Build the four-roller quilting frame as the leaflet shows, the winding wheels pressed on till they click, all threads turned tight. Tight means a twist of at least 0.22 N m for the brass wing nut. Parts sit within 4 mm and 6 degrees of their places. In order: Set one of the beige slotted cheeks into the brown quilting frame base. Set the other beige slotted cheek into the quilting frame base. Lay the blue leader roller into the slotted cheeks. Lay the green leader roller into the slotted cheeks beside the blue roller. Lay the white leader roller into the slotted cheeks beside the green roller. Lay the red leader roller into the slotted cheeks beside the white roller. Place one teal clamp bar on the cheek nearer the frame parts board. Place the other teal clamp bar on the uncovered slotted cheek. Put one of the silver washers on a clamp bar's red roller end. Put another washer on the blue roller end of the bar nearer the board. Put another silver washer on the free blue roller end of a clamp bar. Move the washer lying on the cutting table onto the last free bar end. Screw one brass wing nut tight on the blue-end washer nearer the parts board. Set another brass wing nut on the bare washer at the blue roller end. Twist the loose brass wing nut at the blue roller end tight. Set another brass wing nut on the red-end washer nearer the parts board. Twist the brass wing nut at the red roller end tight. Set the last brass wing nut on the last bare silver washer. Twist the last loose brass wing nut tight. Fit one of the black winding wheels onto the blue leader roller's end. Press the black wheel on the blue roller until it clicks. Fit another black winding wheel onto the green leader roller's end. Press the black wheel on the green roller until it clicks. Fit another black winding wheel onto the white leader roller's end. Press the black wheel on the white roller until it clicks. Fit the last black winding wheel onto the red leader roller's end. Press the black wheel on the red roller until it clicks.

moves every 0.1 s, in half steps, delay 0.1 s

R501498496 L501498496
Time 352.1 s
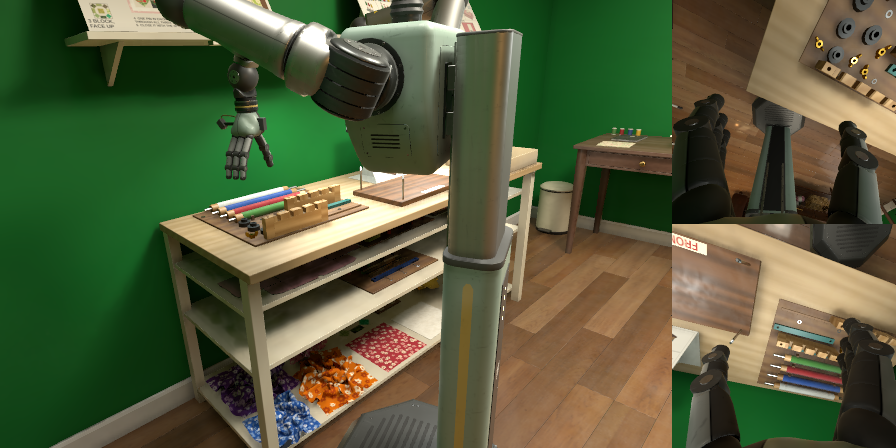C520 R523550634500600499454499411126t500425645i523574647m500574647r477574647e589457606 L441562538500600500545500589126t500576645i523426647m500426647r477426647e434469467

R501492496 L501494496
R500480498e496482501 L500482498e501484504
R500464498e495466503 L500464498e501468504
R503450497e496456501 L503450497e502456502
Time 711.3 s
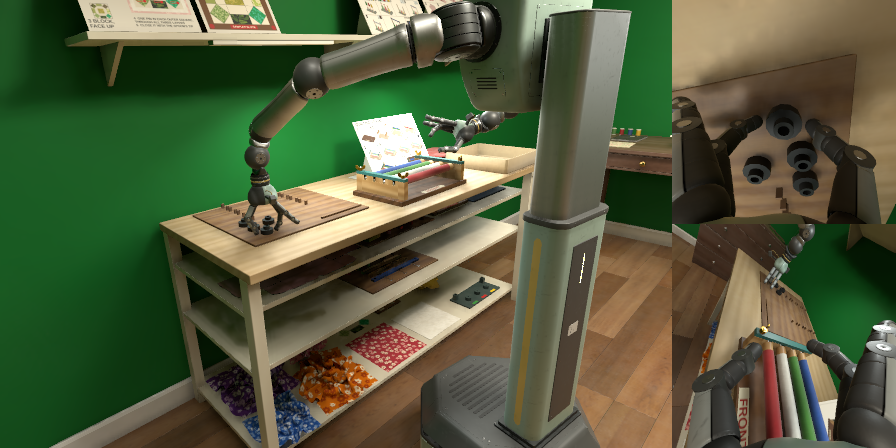C520 R592571653408526470461429559052t500465645i523599633m500534646r477602629e719506650 L438620577502600502411502455050t500535645i523402633m500467647r477401633e486507536

Lt500496500m500505500
Lt500495500
Lt500495500m500506500
Lt500495500m500506500
Lt500495500
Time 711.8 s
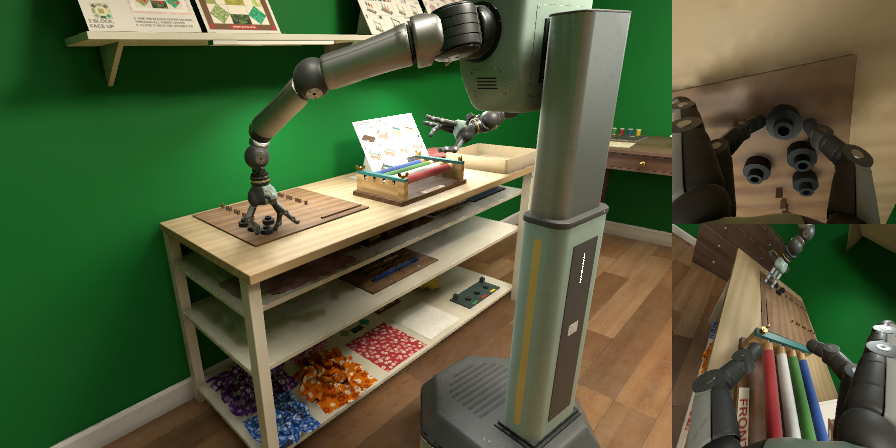C520 R592571653408526470461429559052t500465645i523599633m500534646r477602629e719506650 L438620577502600502411502455042t500531645i523402633m500472647r477401633e486507536

Lt500495500
Lt500496499i500497497m500508498r500497497
L502494498t500492498i500500499m500515495r500500499
L504486499t500488496i500503503m500521492r500503503
L506466499i500505504m500518494r500505504
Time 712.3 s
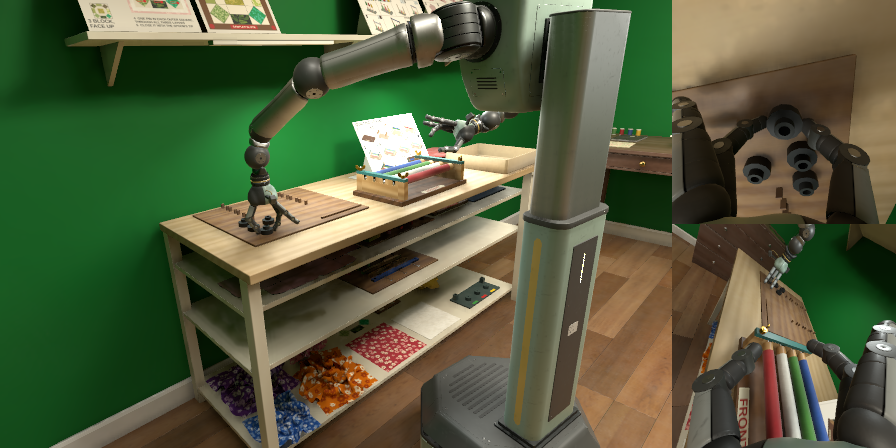C520 R592571653408526470461429559052t500465645i523599633m500534646r477602629e719506650 L438619577502600502411502455035t500528645i523403634m500475647r477402634e486506536

L511446505t500487496i500505503m500518494r500505503
L531432515500498500500i500505503m500519494r500505503
L553428528i500504503r500504503
L577436539500498500500i500507504r500507504
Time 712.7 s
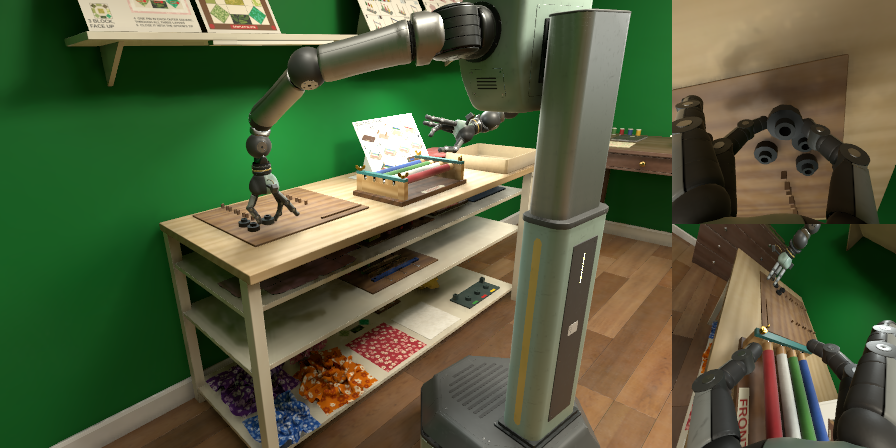C520 R592571653408526470461429559052t500465645i523599633m500534646r477602629e719506649 L442610579501600502411502455034t500528645i523409638m500476646r477409638e484499530

L592446547
L601446553500496500500i500503502r500503502
L599450552i500503502r500503502e500476516
L601450553498498498500
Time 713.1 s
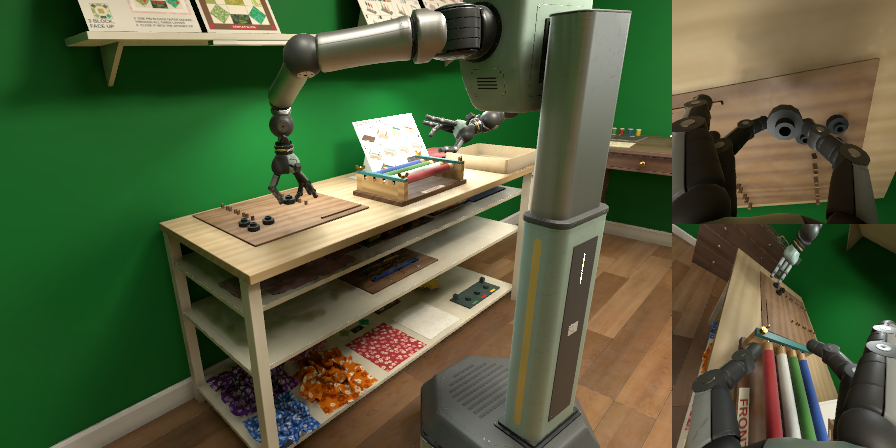C520 R592571653408526470461429559052t500465645i523599633m500534646r477602629e719506650 L460597589501600502412501453034t500527645i523415642m500476646r477415642e482493525

L603448553498498498500i500501500r500501500
L603450551498496500500e506482546
Re498502502 L601450553i500500499r500500499e510456557
L603448553500498498500i500503501r500503501e516450565
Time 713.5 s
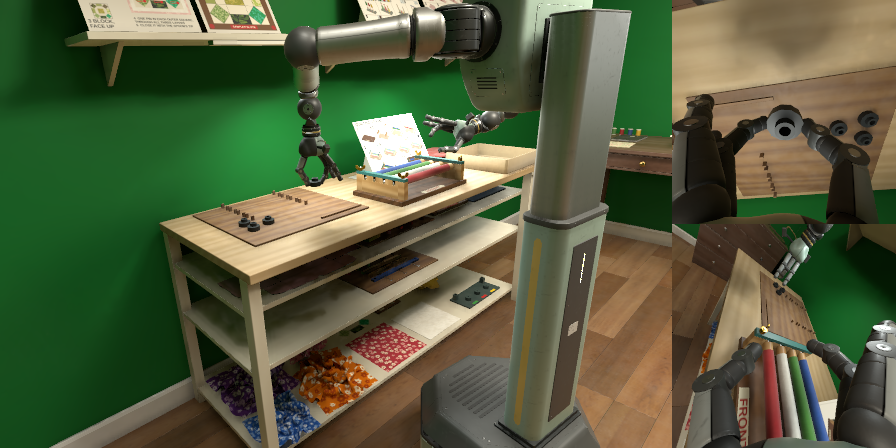C520 R592571653408526470461429559052t500465645i523599633m500534646r477602629e719506650 L482586601501600501413501451034t500527645i523417643m500476646r477417643e483489532

L599450550503496497500i500504502r500504502e518450559
L602458549510496490500i500505502r500505502e515466542
L600468549518498483500e505494515
L602478549530498474500e495528485
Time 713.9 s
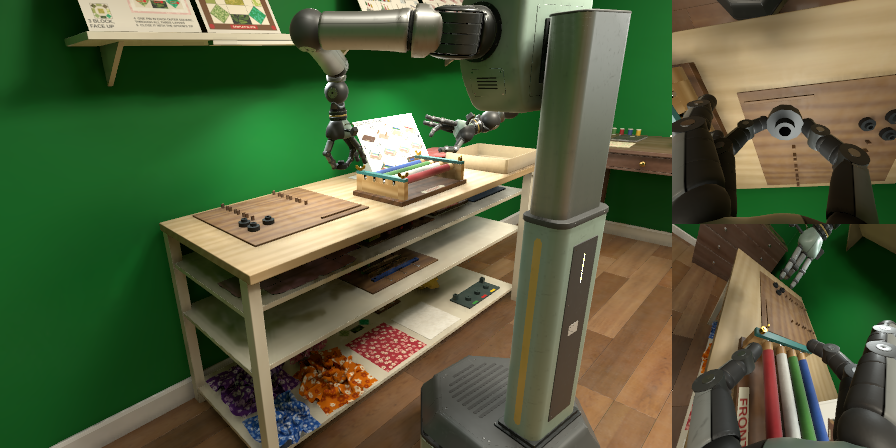C520 R592571653408526470461429559052t500465645i523599633m500534646r477602629e719506650 L504576613503600504414505449034t500527645i523420644m500476646r477420644e486478543

L602486549541498464500
L602490549546498459500
L601490551546498459500
L603490551548498459500
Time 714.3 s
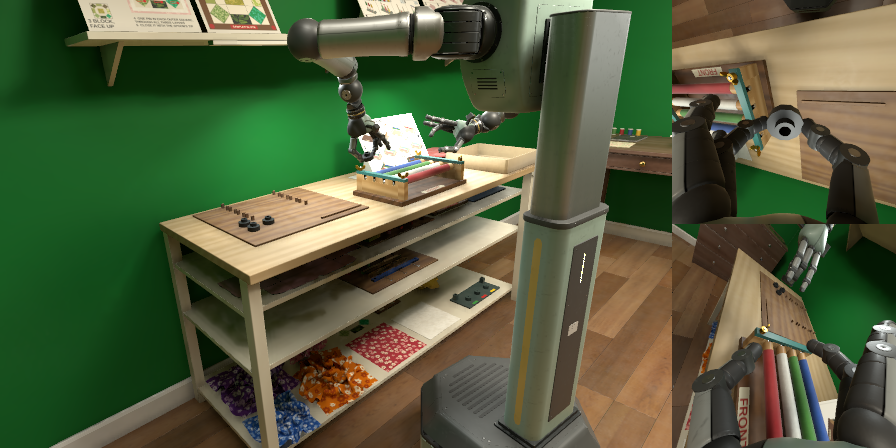C520 R592571653408526470461429559052t500465645i523599633m500534646r477602629e719506650 L527573625525592530420537454034t500527645i523422645m500476646r477422645e484486536

L605492554548498459500e501568469
L603492553548498459500e507570485
R498498498 L603494553548498459500
R488490499 L599496550547496461500
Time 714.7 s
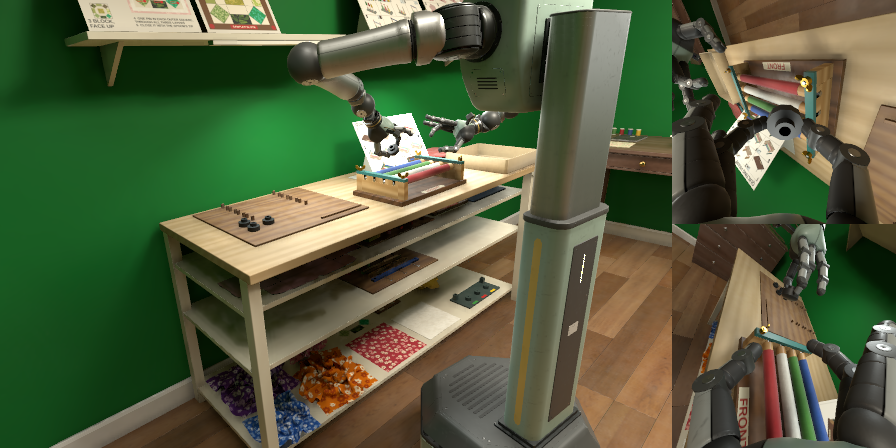C520 R592571653408526470461429559052t500465645i523599633m500534646r477602629e719506650 L550570638549566557437572472034t500527645i523422645m500476646r477422645e484500531

R475480503 L590496546545496465500
R468478505 L568496535535496473500
R470480506 L542498522522498482500
R482490500 L523504509512498490500
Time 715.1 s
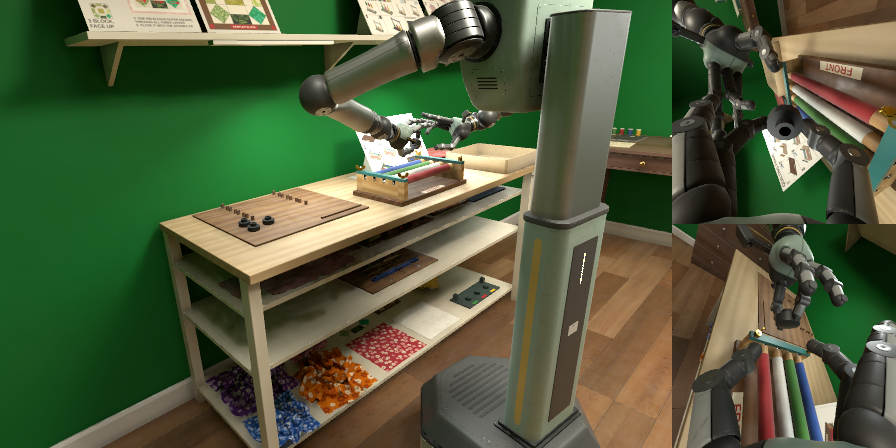C520 R587568654408526470461429559052t500465645i523599633m500534646r477602629e717507651 L570569648560533573457590495034t500527645i523422645m500476646r477422645e490519534

R495502497 L506508501
hold
L499502496
R500500498
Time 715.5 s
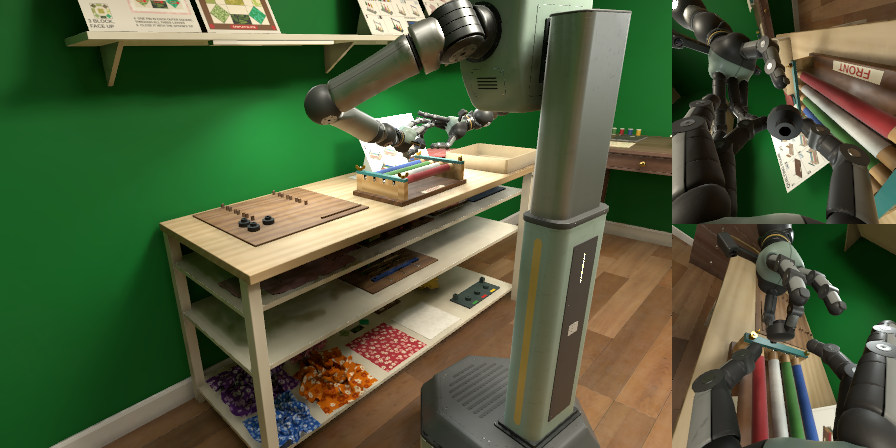C520 R585568654408526470461429559052t500465645i523599633m500534646r477602629e715507652 L573570650561526575461592499034t500527645i523422645m500476646r477422645e492523535

hold
hold
hold
L498498498
L497500497
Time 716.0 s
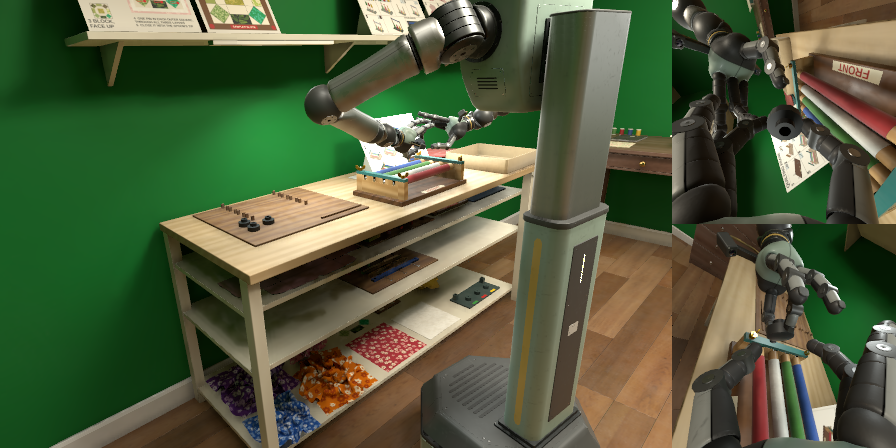C520 R585568654408526470461429559052t500465645i523599633m500534646r477602629e715507652 L573570650561526575461592499034t500527645i523422645m500476646r477422645e492523534

Le499494506
hold
hold
hold
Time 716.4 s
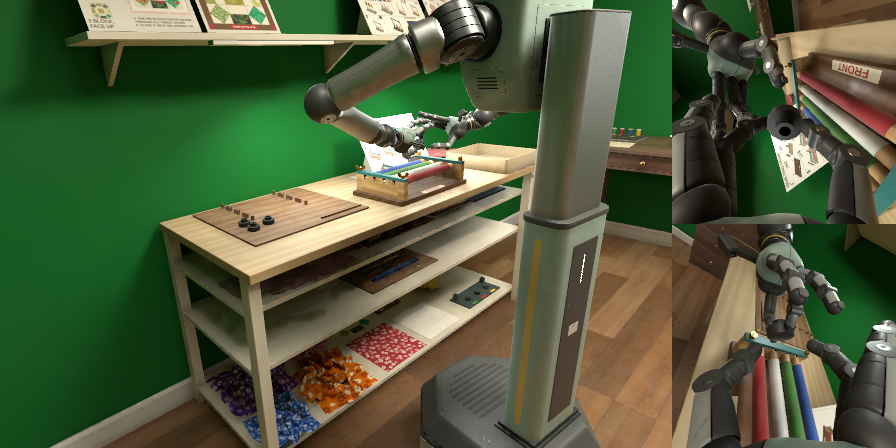C520 R585568654408526470461429559052t500465645i523599633m500534646r477602629e715507652 L572570650561526575461592499034t500527645i523422645m500476646r477422645e492522535

B503498497
B510490488
B520479475
L505500507500500500500 B530469463
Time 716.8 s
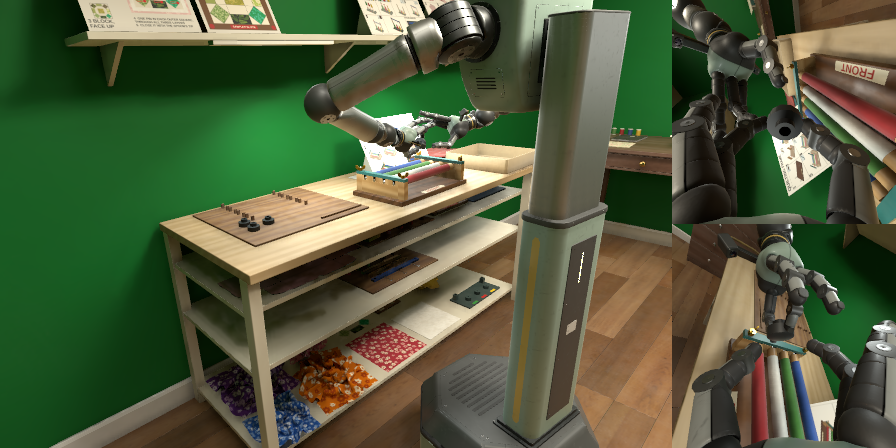C520 R588567657408527472462429559052t500465645i523599633m500534646r477602629e717507653 L575570653563526574461592501034t500527645i523422645m500476646r477422645e492522539

B536463454
B539459450
B540458449
B537461453
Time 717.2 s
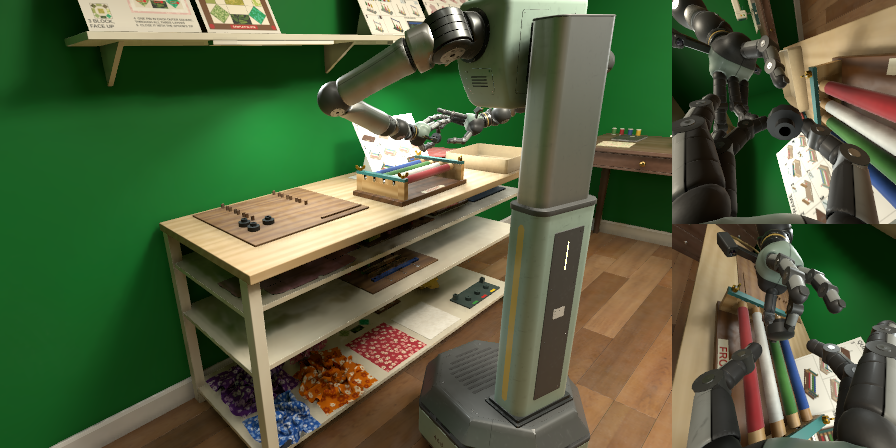C520 R611568687405526485471429565052t500465645i523599633m500534646r477602629e737507661 L598570684572526564462592505034t500527645i523422645m500476646r477422645e499523578

B532467459
B523476471
L494496490 B514486482
hold
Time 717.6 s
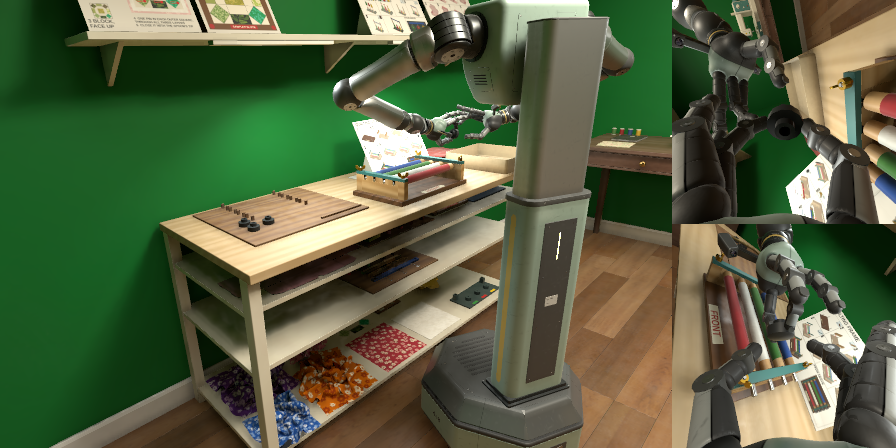C520 R633568705404526496478429567052t500465645i523599633m500534646r477602629e756507666 L619570704579526556462592510034t500527645i523422645m500476646r477422645e509522612

hold
hold
hold
hold
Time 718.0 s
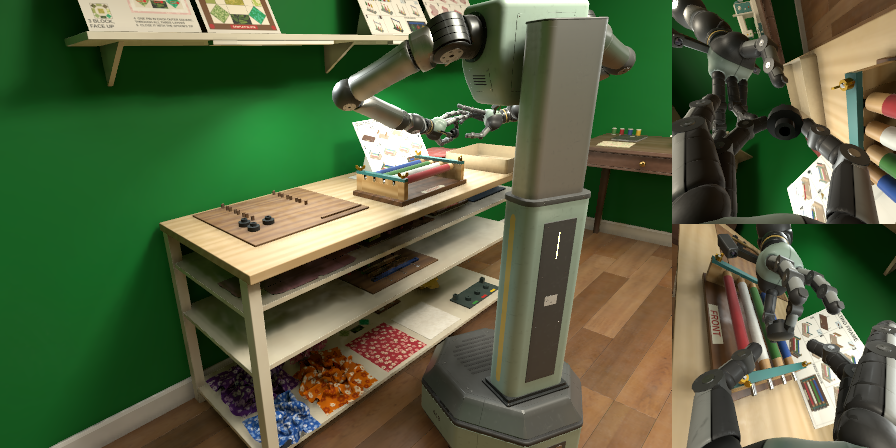C520 R632567703404526496478429567052t500465645i523599633m500534646r477602629e757507666 L618570702579526556463592510034t500527645i523422645m500476646r477422645e510522614

Lt500487496m500518495
hold
hold
hold
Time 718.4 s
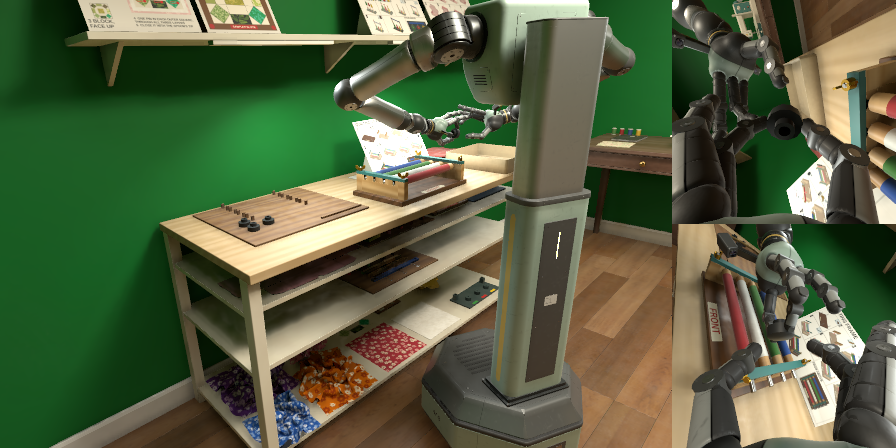C520 R633568705404526496478429567052t500465645i523599633m500534646r477602629e757507666 L619570704579526556463592510034t500527644i523422645m500476647r477422645e510522615

R499498496 Lt500488497m500517495
R496500499 Lt500489497
R492502498
R484504497 Lm500516495
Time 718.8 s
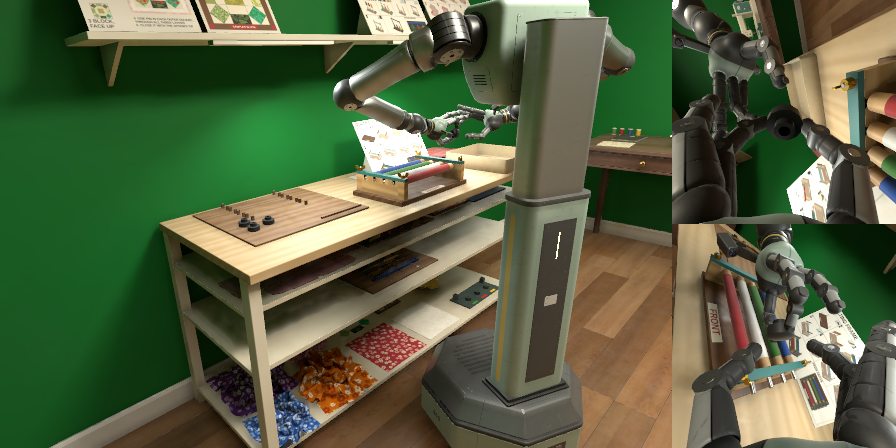C520 R632568704404526496478429567052t500465645i523599633m500534646r477602629e757507666 L619570703579526556463592510034t500527644i523422645m500476647r477422645e510522615

R475508492
R469510491
R469510493
R473510494502500498500
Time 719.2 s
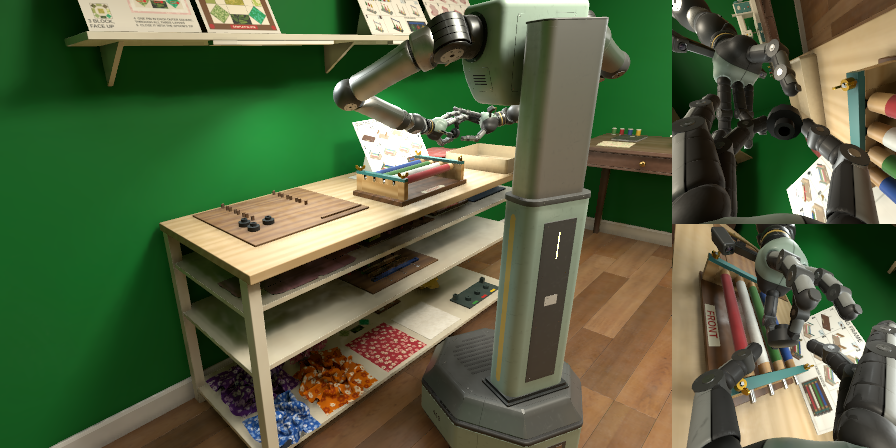C520 R627570703404526496478429567052t500465645i523599633m500534646r477602629e754510668 L619570703579526556463592510034t500527644i523422645m500476647r477422645e510522615

R480508496
R489504495
R495500497
hold
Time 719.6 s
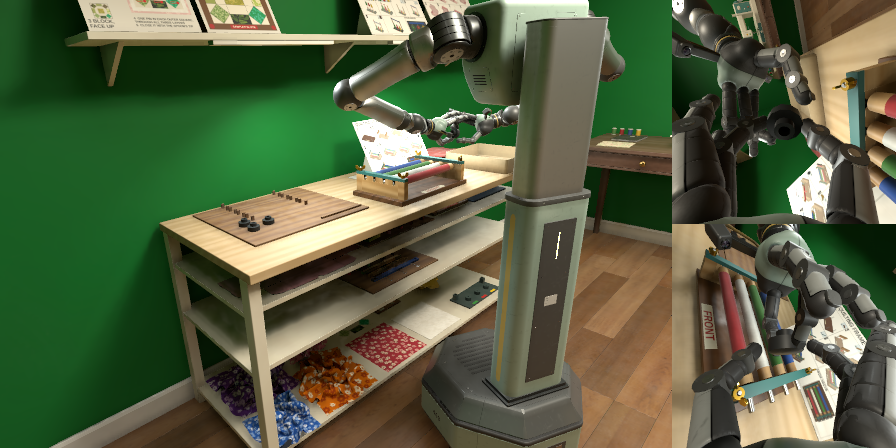C520 R623572703404527496478429566052t500465645i523599633m500534646r477602629e752513670 L619570703579526556463592510034t500527644i523422645m500476647r477422645e510522615

hold
Rt500503500m500497500
Rt500505500m500494500
Rt500505500m500490500
Rt500505500m500495500
Rt500505500m500501500
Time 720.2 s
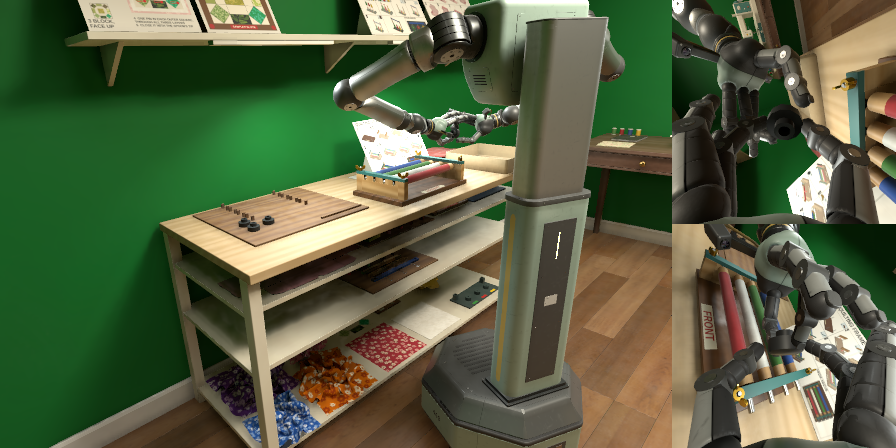C520 R623572703404527496478429566044t500468645i523599633m500530646r477602629e752513670 L619570703579526556463592510034t500527644i523422645m500476647r477422645e510522615

Rt500505500m500502500
R500500498t500503499i500504497m500494499
Rt500512496i500502499m500477493r500496504
Rt500522492i500498501m500463485r500494505
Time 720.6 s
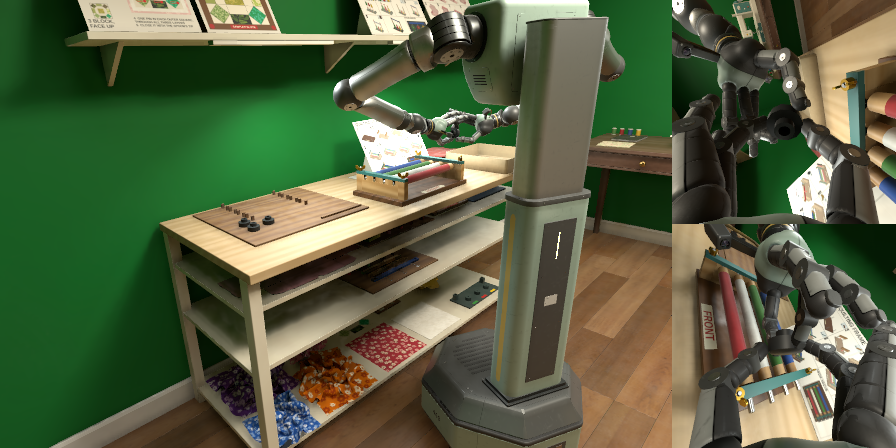C520 R623572703404527496478429566039t500472645i523600632m500529647r477602629e752513670 L619570703579526556463592510034t500527644i523422645m500476647r477422645e510522615

Rt500525490i500493505m500460482 Lt500490497
Ri500492506m500463484r500494505
Rt500522492i500495503m500465486r500494505
Rt500520493i500499501m500468487r500493505 Lt500492498m500512497
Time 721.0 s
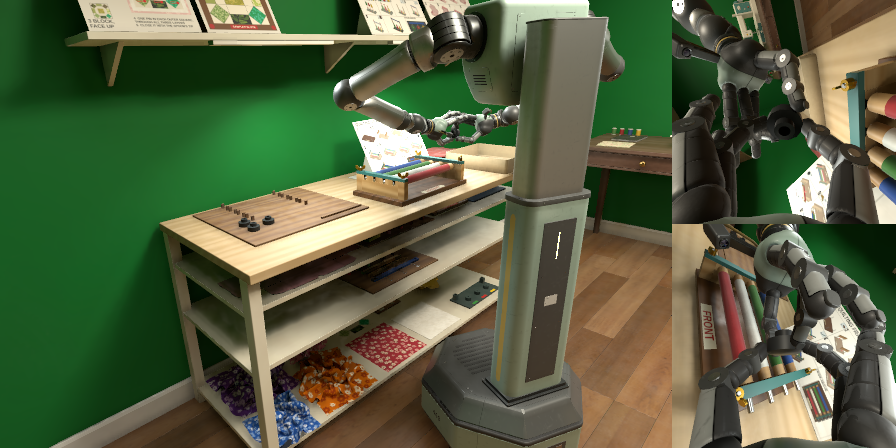C520 R623572703404527496478429566035t500474644i523590639m500526646r477596635e752513670 L619570703579526556463592510034t500527644i523422645m500476647r477422645e510522615

Ri500501500m500469488r500493505 Lt500497499m500504499
Rt500519494 Lt500501500m500499500
Rt500518494m500470489r500495503
Ri500499500r500497502 Lt500501500m500499500
